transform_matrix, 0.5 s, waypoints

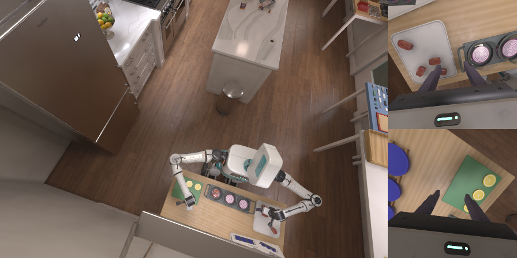R 410 -340 213, 0 0 -100, -94 -33 0, 80. L 318 289 196, 0 -1 -100, -14 -99 1, 72. Base. Camera 397 -417 1704, -38 -4 -92, -28 96 8
right matrix: 0.334 -0.943 0.005 0.410 -0.943 -0.334 -0.002 -0.340 0.003 -0.004 -1.000 0.213; gripper: 0.080
left matrix: 0.991 -0.136 -0.003 0.318 -0.136 -0.991 -0.009 0.289 -0.001 0.009 -1.000 0.196; gripper: 0.072
base: 0.000 0.000 0.000

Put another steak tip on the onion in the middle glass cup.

right matrix: 0.333 -0.943 -0.002 0.410 -0.943 -0.333 -0.001 -0.340 0.000 0.002 -1.000 0.213
left matrix: 0.989 -0.150 0.002 0.328 -0.150 -0.989 -0.005 0.366 0.003 0.004 -1.000 0.157
